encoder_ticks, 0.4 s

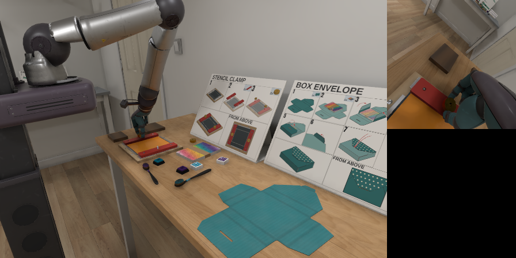R joints 22 78 42 112 -61 7 -42, 366 213 39, 0 -1 -100, -7 100 -1, 10, tips 12 29 124, 15 64 125, 7 44 67, -9 40 59, -21 39 53. Torso joints 822. Base. Camera -23 -863 419, 50 80 -32, 83 -55 -8
2302,2940,2531,3320,1359,2122,1575,10,12,29,124,15,64,125,7,44,67,-9,40,59,-21,39,53,822,0,0,2048

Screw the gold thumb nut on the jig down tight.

1973,2795,2254,3463,1938,1597,1710,0,22,54,114,20,38,116,7,45,63,-10,41,57,-21,40,52,819,0,0,2048
